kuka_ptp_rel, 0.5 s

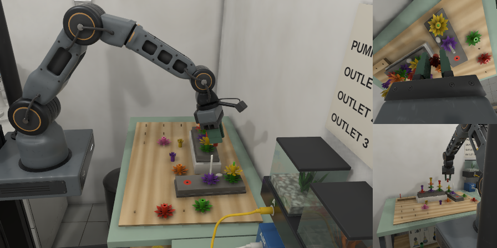R joints 7 29 92 -8 42 -157, 600 -83 172, 28 -13 -95, -42 -91 0, 23. Torso joints 521. Base. Camera 386 -848 613, 14 88 -45, 99 -14 3

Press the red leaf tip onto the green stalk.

PTP_REL {A1 2.48, A2 8.01, A3 -9.84, A4 1.03, A5 1.73, A6 -2.24}
GRIP(0.2)
